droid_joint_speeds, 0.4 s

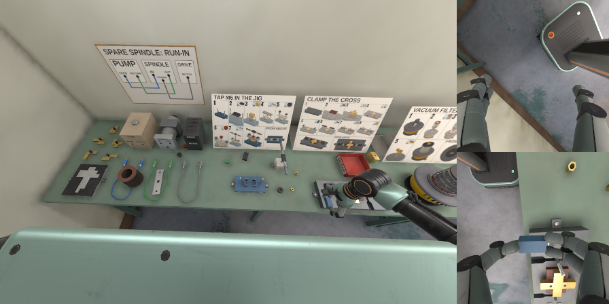R joints -31 66 117 55 -72 27, 303 -425 935, 0 0 -100, 100 -1 0, 35, tips 0 -27 129, 12 24 131, -12 25 130. L joints -58 32 123 18 -62 69, 108 328 833, 0 0 -100, -64 -77 0, 126, tips 0 75 145, 12 -74 147, -12 -74 147. Torso joints 861. Base. Camera 120 -3 1609, 54 2 -84, 3 -100 0

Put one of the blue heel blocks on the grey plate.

[0.00, 0.00, 0.00, 0.00, 0.00, 0.00, 0.84, 0.000, 0.000, 0.000, 0.000, 0.000, 0.000, 0.000, 0.000, 0.000, 0.00, 0.00, 0.00, 0.00, 0.00, 0.00, 0.00, 0.000, 0.000, 0.000, 0.000, 0.000, 0.000, 0.000, 0.000, 0.000, 0.000, -0.002, -0.076, -0.001]
